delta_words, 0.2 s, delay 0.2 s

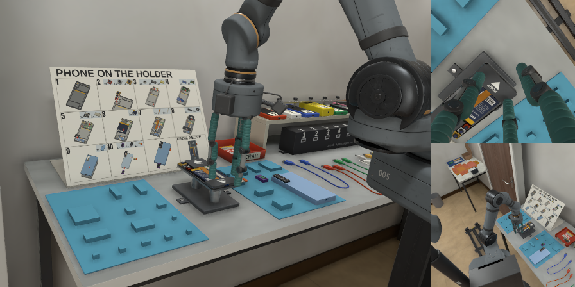R 57 300 748, 0 100 0, 56 0 -83, 53. Base. Camera 390, 3 30 95, 100 -10 0

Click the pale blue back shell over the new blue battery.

R right 3 away 3 cw 1 open 40 B500500500
